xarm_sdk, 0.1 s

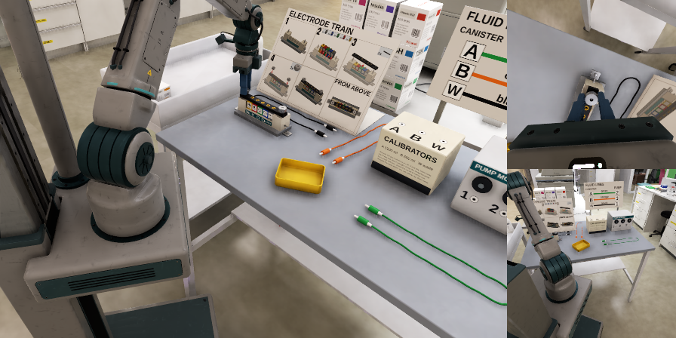R 414 454 87, 0 0 -100, 53 85 0, 24. Base. Camera 162 -617 637, 20 75 -62, 97 -23 4
arm.set_servo_cartesian([414.3, 453.7, 86.6, -179.9, -0.1, 148.0])
arm.set_gripper_position(186)
base.move(0.0, 0.0, 0.0)

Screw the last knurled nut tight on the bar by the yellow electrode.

arm.set_servo_cartesian([414.3, 452.8, 87.4, -180.1, -0.3, 148.5])
arm.set_gripper_position(0)
